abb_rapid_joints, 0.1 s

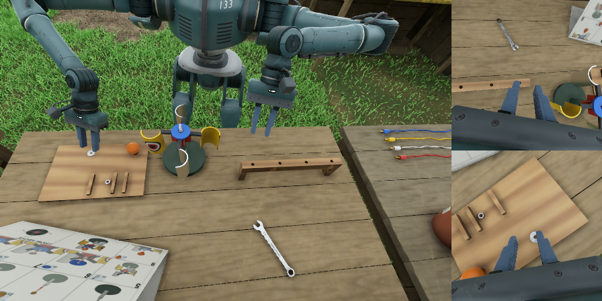R joints 104 65 -122 116 -123 60 75, 486 -322 859, 46 -10 -88, -21 -98 0, 34. L joints 112 55 -96 121 -100 79 62, 477 197 1036, 50 -4 -87, -9 -100 0, 26. Torso joints 346. Base. Camera 833 96 1462, -55 3 -84, -9 99 10
T_ROB_R: MoveAbsJ [103.7,65.4,-121.9,116.3,-122.6,59.6,74.8], vmax, fine, tool0;
T_ROB_R: g_MoveTo 33.8;
T_ROB_L: MoveAbsJ [111.8,54.8,-96.4,120.6,-99.8,78.9,62.2], vmax, fine, tool0;
T_ROB_L: g_MoveTo 25.7;
Set_torso [346.2];
Set_base [0.0,0.0,0.0];

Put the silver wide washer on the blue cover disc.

T_ROB_R: MoveAbsJ [102.8,65.7,-124.0,114.3,-124.2,57.2,76.0], vmax, fine, tool0;
T_ROB_L: MoveAbsJ [111.6,54.9,-96.5,120.7,-100.0,78.7,62.3], vmax, fine, tool0;
Set_torso [347.8];
